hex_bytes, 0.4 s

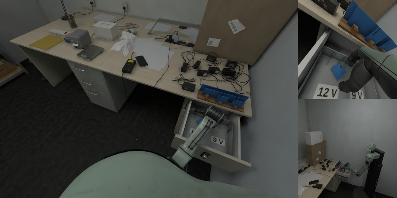R 388 767 411, 0 100 -7, 65 5 75, 70, tips 19 11 149, 30 101 150, 8 101 150, -13 48 80. Base. Head -18 52. Camera 858, 0 79 62, 100 0 0

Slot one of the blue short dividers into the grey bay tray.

7EB85186E71A8B2B42644800800800800800800800800800800800800800800800800800
